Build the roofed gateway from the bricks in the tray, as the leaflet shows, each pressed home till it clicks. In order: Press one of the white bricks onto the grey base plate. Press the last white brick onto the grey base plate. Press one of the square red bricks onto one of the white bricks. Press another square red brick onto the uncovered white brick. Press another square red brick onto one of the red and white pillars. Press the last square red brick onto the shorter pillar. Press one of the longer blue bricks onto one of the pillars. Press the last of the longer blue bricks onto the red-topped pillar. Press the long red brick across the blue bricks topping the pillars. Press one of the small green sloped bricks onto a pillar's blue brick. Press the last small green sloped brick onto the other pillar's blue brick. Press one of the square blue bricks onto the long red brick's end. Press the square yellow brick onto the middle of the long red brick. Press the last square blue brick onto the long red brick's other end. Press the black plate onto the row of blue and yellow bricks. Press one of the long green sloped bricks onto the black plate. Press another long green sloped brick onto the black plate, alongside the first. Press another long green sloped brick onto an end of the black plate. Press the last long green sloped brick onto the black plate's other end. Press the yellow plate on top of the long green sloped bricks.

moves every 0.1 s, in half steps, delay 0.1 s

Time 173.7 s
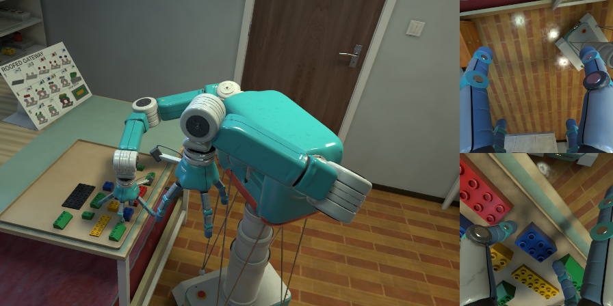C534 R442726485500600500484500401066t500460623i594500610m500540624r404500609e446667557 L498630392501600500454500589126t500573623i573500623m500427623r427500623e565601383

R503504501t500512500m500487500
R503500501t500503500i502500498m500495499
Rt500511497i500500499m500484495r502500501
Rt500519492i498500502m500472487r504500503
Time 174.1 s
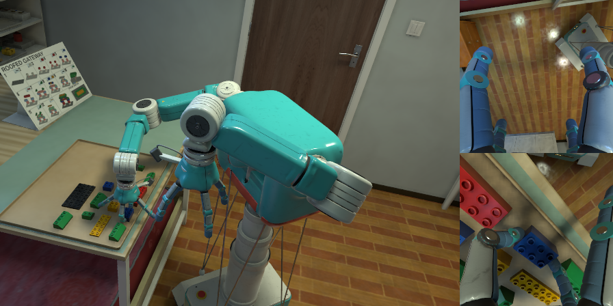C534 R442728485500600500484500401045t500471623i594500611m500530624r404500609e446668557 L498630392501600500454500589126t500573623i573500623m500427623r427500623e565601383

R500494500t500525487i496500503m500466480r505500504
R500472500i495500503m500467481r505500504
R500448506t500525488i495500503m500466481r505500504
R496436533i494500504r505500504
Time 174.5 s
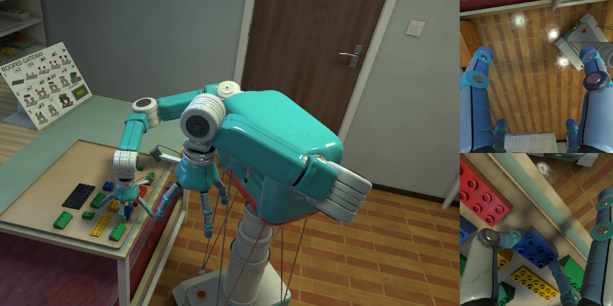C534 R442724485500600500485500401041t500473622i588500615m500528623r409500613e446667557 L498630392501600500454500589126t500573623i573500623m500427623r427500623e565601383

R490438565i494500503r506500504
R487454597t500524488i494500503r506500504
R486472619i494500503r506500504
R484482626i495500503r506500503e509474626
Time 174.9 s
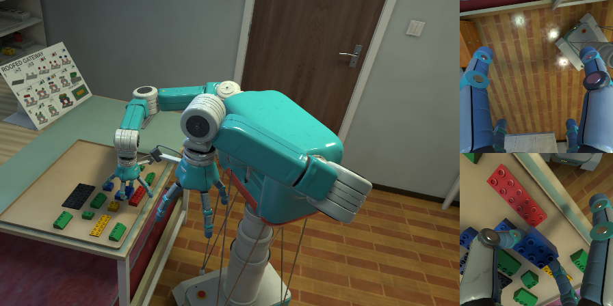C534 R440713501499600500484500401041t500473622i581500619m500528623r416500618e444661570 L498630392501600500454500589126t500573623i573500623m500427623r427500623e565601383

R484484626e519466624
R483482629499502498500i496500502
R482484627r504500502
R483484629
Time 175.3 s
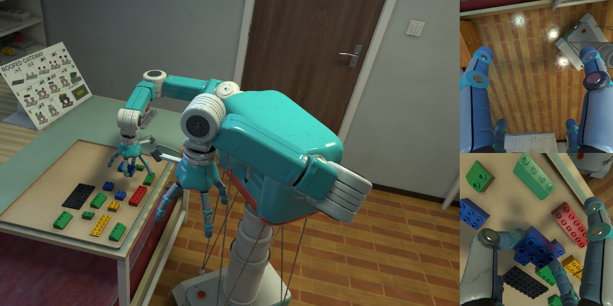C534 R436710528500600499484499401041t500473622i577500621m500528623r421500620e447655597 L498630392501600500454500589126t500573623i573500623m500427623r427500623e565601383

R484484628
R483482629
R483484629
R482484627500502500500
